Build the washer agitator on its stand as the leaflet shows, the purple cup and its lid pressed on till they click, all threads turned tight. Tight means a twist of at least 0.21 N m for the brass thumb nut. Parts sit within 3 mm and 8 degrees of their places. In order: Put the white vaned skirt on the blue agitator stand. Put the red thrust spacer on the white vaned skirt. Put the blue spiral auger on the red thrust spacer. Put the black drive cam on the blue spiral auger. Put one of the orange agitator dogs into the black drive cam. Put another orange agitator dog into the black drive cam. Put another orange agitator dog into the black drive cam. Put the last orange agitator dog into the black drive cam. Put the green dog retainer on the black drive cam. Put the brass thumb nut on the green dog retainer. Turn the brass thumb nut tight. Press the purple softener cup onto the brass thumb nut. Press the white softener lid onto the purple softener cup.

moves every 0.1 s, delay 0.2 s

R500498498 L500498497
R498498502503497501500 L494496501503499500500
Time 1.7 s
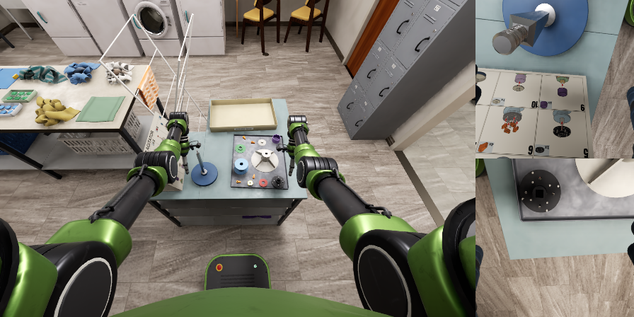C557 R568712378500600500497500600126t500425646i512574647m488574647e561626314 L434708378500600500503500400126t500575645i512426647m488426647e439620315

R496498509506491502500 L486493508507497500500
R491497512509484503500 L478491513512496500500
R487493512509478504500 L475491514515495501500
R484490509508473505500 L477493508518495501500
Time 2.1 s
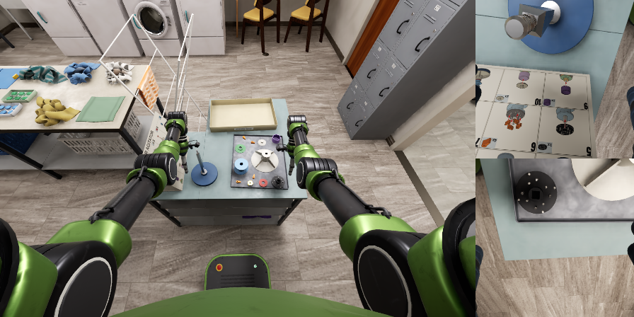C557 R567711380498600504490495599126t500425646i512574647m488574647e560627313 L430706381500600505505505400126t500575645i512426647m488426647e437623313

R482487508508469505500 L482494501519496501500
R482486508508467504500 L487495491519497501500
R482485506508466503500 L493496483518498502500
R483483504508465502500 L499496475517498502500
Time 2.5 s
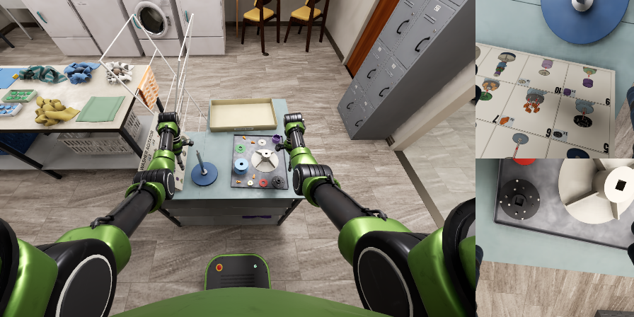C557 R563709384491599511464487592126t500425646i512574647m488574647e558630310 L425705384499598522510522403126t500575645i512426647m488426647e436631305

R484483502507465501500 L503495469518499502500
R485482499506464500500 L507493462518500502500
R486481497504465499500 L511491456518501502500
R488480494503465498500 L514488447517501502500
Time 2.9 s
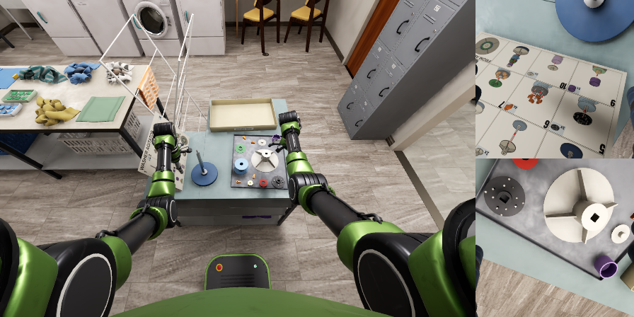C557 R557704386484598514433479571126t500425646i512574647m488574647e555635304 L424703377496592540511540409126t500575645i512426647m488426647e437645287

R490478492503465496500 L516486439516502502500
R493478489502465495500 L518483430514502502500
R495477486501466493500 L520481421512502501500
R497476484500467492500 L521478411509503501500
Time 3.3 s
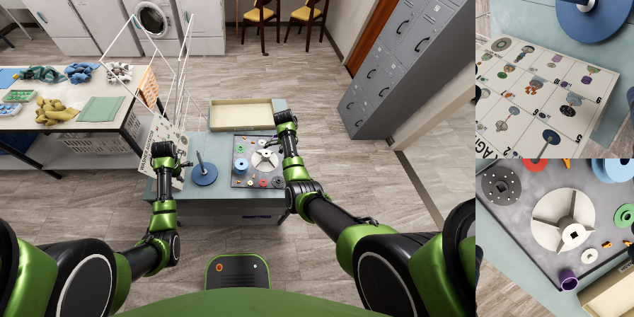C557 R553697384481598510409479536126t500425646i512574647m488574647e552641298 L429699359495582558508558419126t500575645i512426647m488426647e442657256

R499475483499467490500 L523475401506503501500
R501474482499469489500 L522472397504504501500
R503475482498471489500 L521470396501503500500
R504477483498475490500 L518470406500504500500
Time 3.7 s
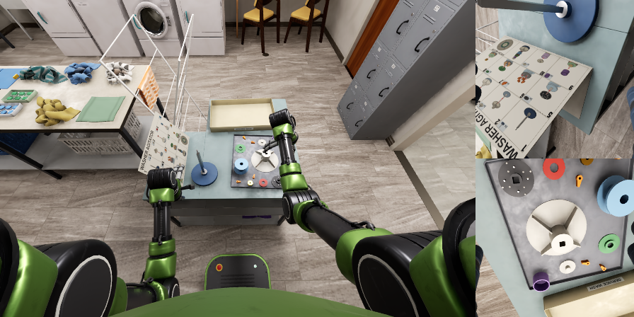C557 R552690380487599505401487505126t500425646i512574647m488574647e551644293 L435693334495577564505564424126t500575645i512426647m488426647e446657232

R505480485497479491500 L515471420499503499500
R504485489498485493500 L511478444499503500500
L506487468
R501496497 L503494487499501500500
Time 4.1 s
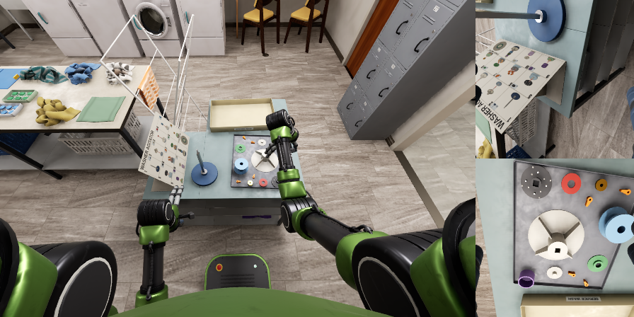C557 R554683376497600501402497478126t500425646i512574647m488574647e549647289 L441684306498576565502565424126t500575645i512426647m488426647e448649202

R500499499500499499500
hold
hold
hold
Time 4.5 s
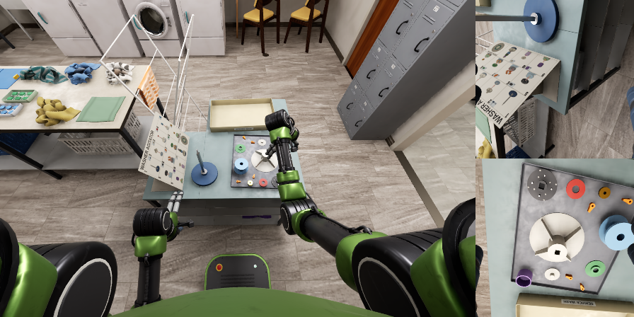C557 R554682375500600500404500473126t500425646i512574647m488574647e549647287 L442682301499577564501564423126t500575645i512426647m488426647e447645194

hold
R500499498 L500500498
R500499497 L500500497
hold
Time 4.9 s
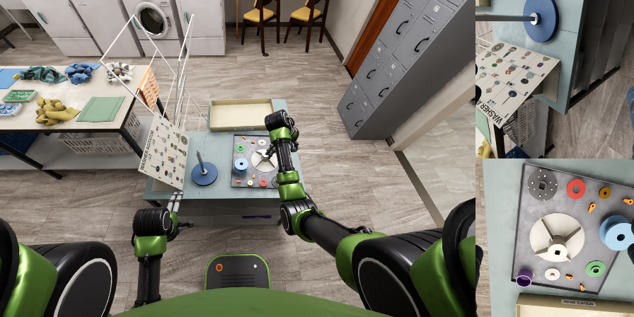C557 R554682375500600500404500473126t500425646i512574647m488574647e549648287 L442682301499577564501564423126t500575645i512426647m488426647e447645194

hold
hold
hold
B500499503
B500496510
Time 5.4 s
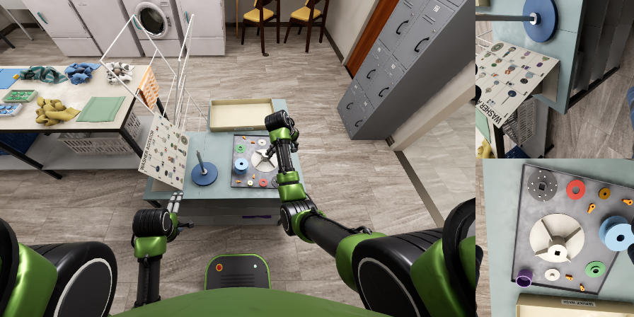C557 R554682374500600500404500473126t500425646i512574647m488574647e549648286 L442682300499577564501564423126t500575645i512426647m488426647e448645194

B500491520
L501499499 B500486530
B500481540
R503499499 B500477549
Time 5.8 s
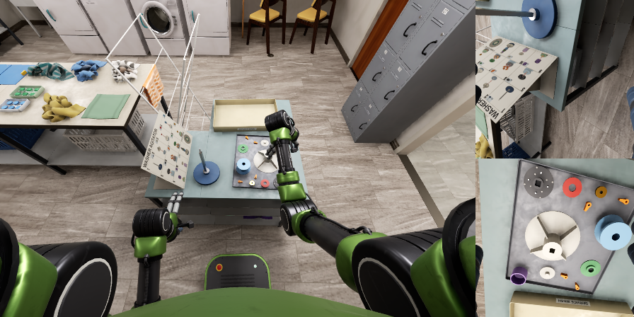C557 R554682374500600500404500473126t500425646i512574647m488574647e550648286 L442682300499577564502564423126t500575645i512426647m488426647e448645194

B501474558
B501471565
B502468572
B502465577
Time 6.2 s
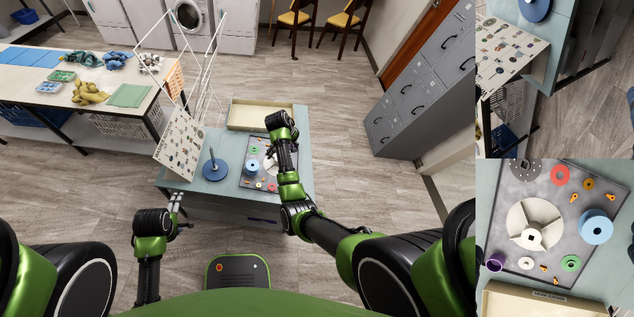C557 R554682374500600500404500473126t500425646i512574647m488574647e549648287 L442682300499577564501564423126t500575645i512426647m488426647e448645194

B502464581
B502463583
B502462584
B502462584
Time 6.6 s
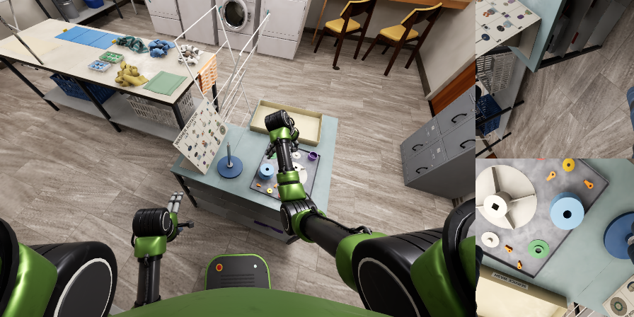C557 R554682374500600500404500473126t500425646i512574647m488574647e549648285 L442682300499577564502564423126t500575645i512426647m488426647e445645195

B502463583
B502464581
B501465578
B501467572
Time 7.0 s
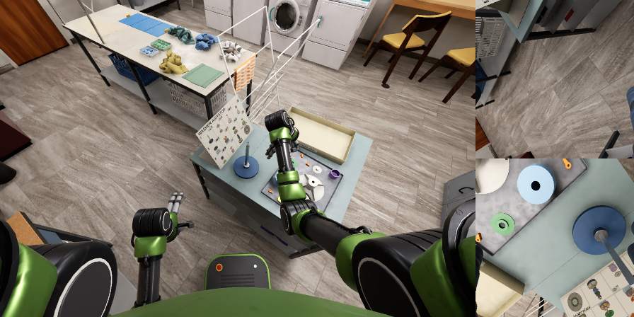C557 R554682374500600500404500473126t500425646i512574647m488574647e549648286 L442682300499577564501564423126t500575645i512426647m488426647e445645196

B501470566
B501474558
B501478551
B500482541
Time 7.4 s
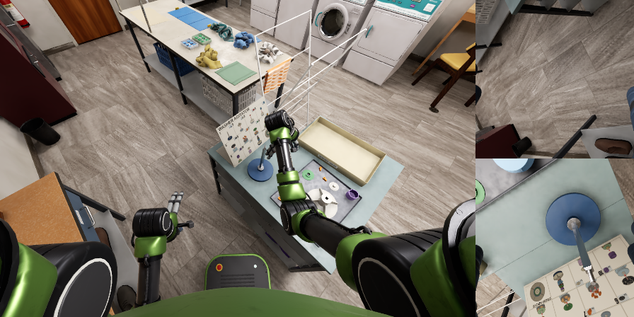C557 R554682374500600500404500473126t500425646i512574647m488574647e548648286 L442682300499577564501564423126t500575645i512426647m488426647e445645195

B500486532
B500490522
B500495512
hold
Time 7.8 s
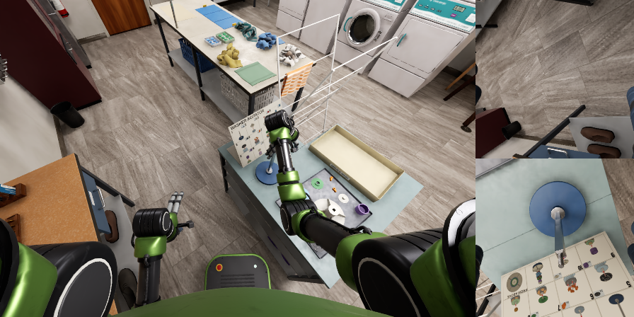C557 R554682374500600500404500473126t500425646i512574647m488574647e548648286 L442682300499577564501564423126t500575645i512426647m488426647e446645194

hold
hold
hold
hold
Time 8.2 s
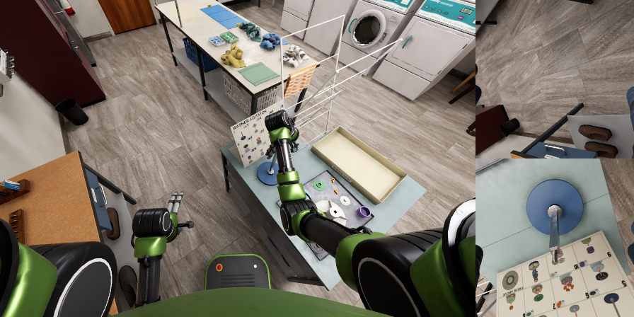C557 R554682374500600500404500473126t500425646i512574647m488574647e549648287 L442682300499577564501564423126t500575645i512426647m488426647e448645194

hold
hold
hold
hold
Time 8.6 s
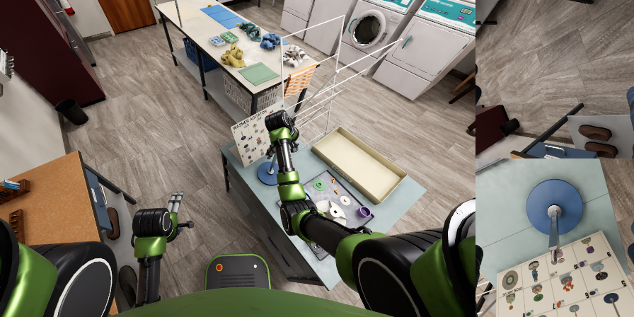C557 R554682374500600500404500473126t500425646i512574647m488574647e549648287 L442682300499577564501564423126t500575645i512426647m488426647e448645194

hold
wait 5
R508497492501502500500
R517497485502505500500t500504500i500496500m500496500
R530502473504510501500t500512500i500488500m500488500
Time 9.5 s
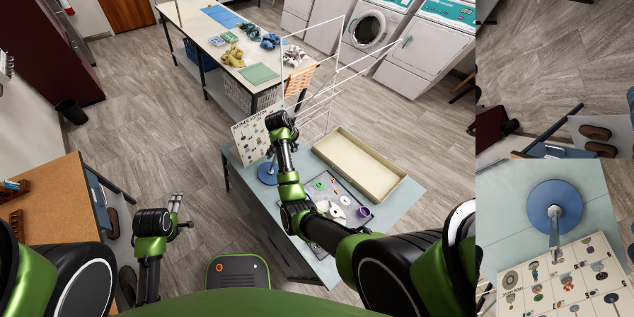C557 R554682374500600500404500473126t500425646i512574647m488574647e549648287 L442682300499577564501564423126t500575645i512426647m488426647e448645194

R540510463506515501500
R550521453508521501500t500511499i500489499m500489499
R558529446510526501500t500511499i500490499m500490499
R562536442512530500500t500511500i500489500m500489500
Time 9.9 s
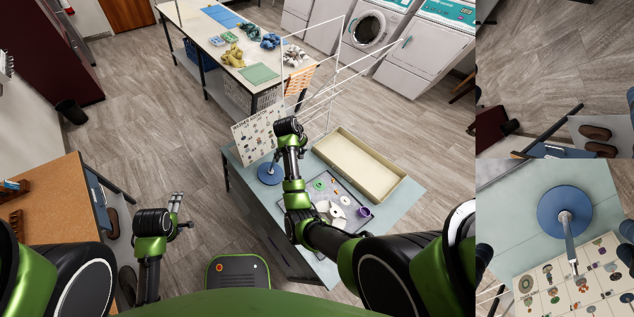C557 R563683366499600504401500484109t500436646i512562647m488562647e552651280 L442682300499577564502564423126t500575645i512426647m488426647e448645193

R563540440513533499500i500495500m500495500
R562543441514535497500t500508501i500494501m500494501
R561545441514536495500t500503500i500497500m500497500
R559547443513536494500t500503500i500495500m500495500
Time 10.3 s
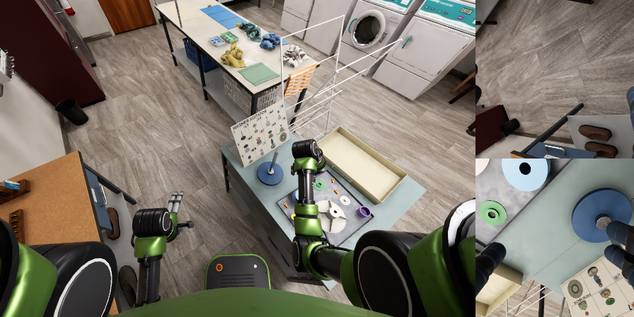C557 R582694349502599517401499516088t500447646i512552647m488552647e556656261 L442682300499577564501564423126t500575645i512426647m488426647e447645194

R558549444513536493500t500508500i500494500m500493500
R557552445512535492500t500501500i500498500m500498500
R555555447510533491500t500507500i500494500m500495500
R551557451508529491500t500497500i500501500m500501500
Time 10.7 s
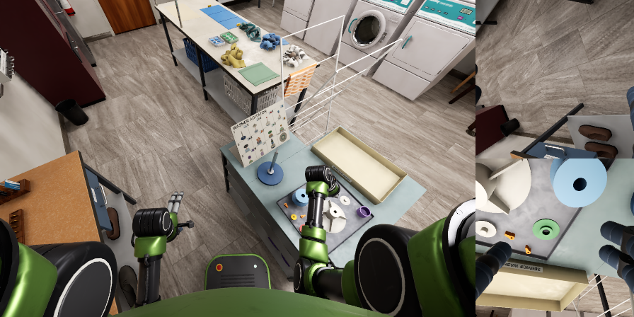C557 R602709332517595528415499553076t500454646i512547647m488546647e555658245 L442682300499577564501564423126t500575645i512426647m488426647e447645194

R545556457507525492500i500501500
R533551468505518494500
R521542479503512496500
R511527489
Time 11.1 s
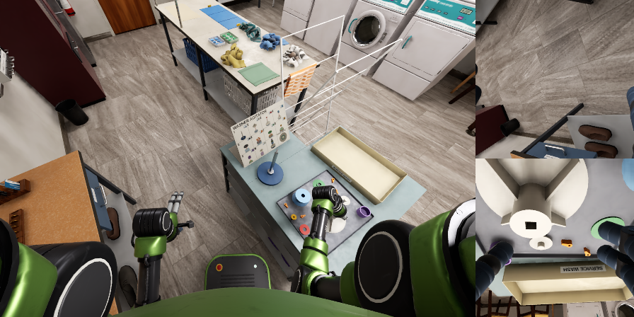C557 R619729316535589528438499578077t500452646i512546647m488546647e552658239 L442682300499577564501564423126t500575645i512426647m488426647e447645194

hold
hold
hold
hold
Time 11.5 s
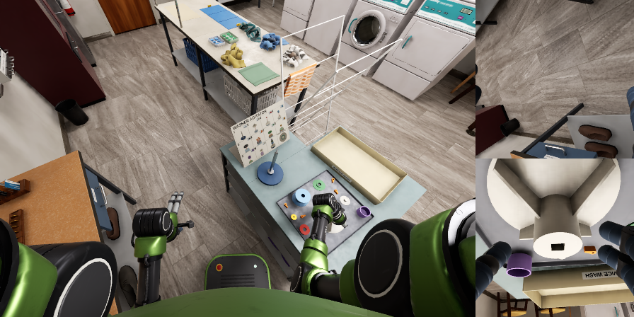C557 R622735314538588528442500581078t500452646i512547647m488546647e552658240 L442682300499577564501564423126t500575645i512426647m488426647e447645194

hold
R500500500
R503503503
R510507509
R515512513
R517515513
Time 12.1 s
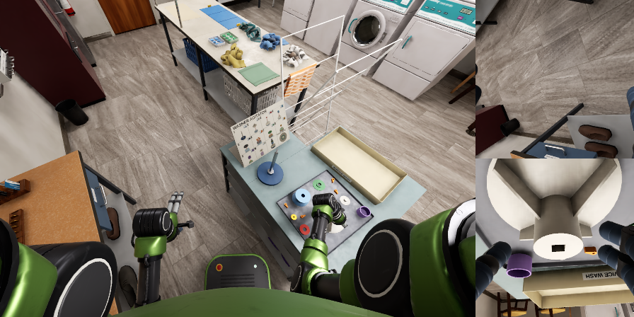C557 R623736314538588527442500581078t500452646i512547647m488547647e553658242 L442682300499577564501564423126t500575645i512426647m488426647e447645194

R513516510
R509515506
R505511503
hold
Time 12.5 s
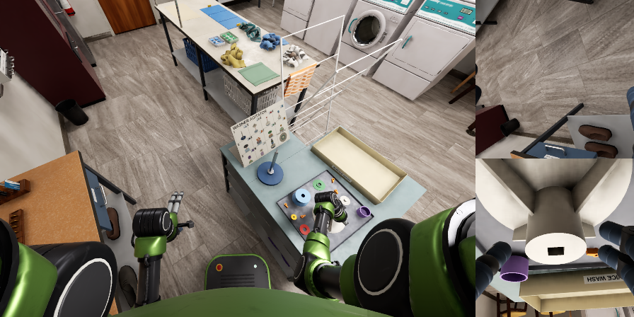C557 R627741318538588527442500581078t500452646i512547647m488547647e556658247 L442682300499577564501564423126t500575645i512426647m488426647e447645194

hold
hold
Rt500504500i500495500m500495500
hold
